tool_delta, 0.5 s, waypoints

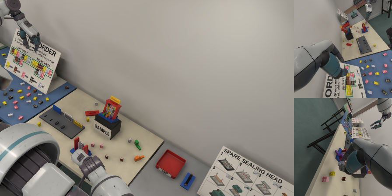R -111 1185 795, 24 87 42, -77 -9 63, 3, tips 21 41 153, 24 73 155, 9 55 79. L -543 946 1402, 0 100 0, -96 0 29, 16, tips 22 -32 153, 23 -84 154, 9 -54 93. Base. Camera 1274, 11 66 75, 99 -17 0

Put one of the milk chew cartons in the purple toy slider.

R503588528503500505497t501508498i501493497m500500500 L499500500501500501501t500501500i500500500m500500500 B500500500
